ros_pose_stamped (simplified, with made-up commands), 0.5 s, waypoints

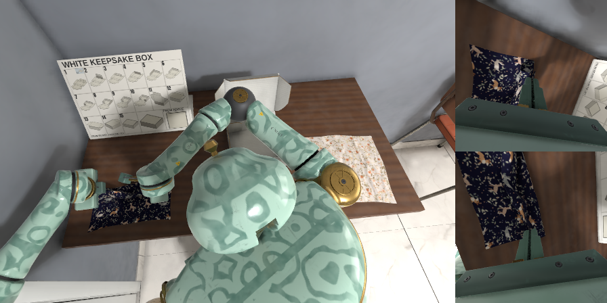R 483 99 68, 39 4 -92, 83 -45 33, 2. L 588 273 69, 39 4 -92, 83 -46 33, 2. Base. Camera 119 70 764, 41 -28 -87, -59 -81 -2
right_pose: {position: {x: 0.4830, y: 0.0988, z: 0.0679}, orientation: {x: 0.832, y: 0.518, z: 0.177, w: 0.088}}
right_gripper: {position: 0.0022}
left_pose: {position: {x: 0.5881, y: 0.2729, z: 0.0687}, orientation: {x: 0.834, y: 0.514, z: 0.179, w: 0.087}}
left_gripper: {position: 0.0022}
base: {forward: 0.0000, left: 0.0000, turn_left: 0.000}

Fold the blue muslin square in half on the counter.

right_pose: {position: {x: 0.4819, y: 0.0999, z: 0.0685}, orientation: {x: 0.832, y: 0.518, z: 0.177, w: 0.089}}
right_gripper: {position: 0.0017}
left_pose: {position: {x: 0.5875, y: 0.2758, z: 0.0672}, orientation: {x: 0.833, y: 0.516, z: 0.178, w: 0.089}}
left_gripper: {position: 0.0017}
base: {forward: -0.0007, left: -0.0005, turn_left: 0.000}
